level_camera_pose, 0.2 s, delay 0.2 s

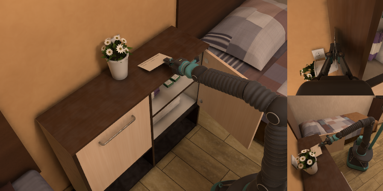R 63 985 1098, -59 30 75, 19 95 -24, 0. Camera 1263, -4 75 66, 100 5 0
R516746525441530575519595476000

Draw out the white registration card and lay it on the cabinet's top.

R516747524441531575519595476015
